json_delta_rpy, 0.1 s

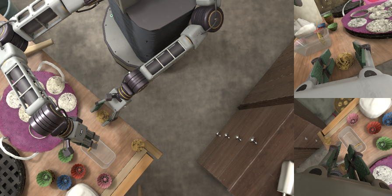R 511 -540 168, 47 13 -88, -53 -76 -39, 22. L 432 -479 29, 14 -88 -46, -99 -15 0, 66. Camera 560 -324 1061, -9 5 -99, 52 86 0

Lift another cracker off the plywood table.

{"left": {"grip": 0.46}}
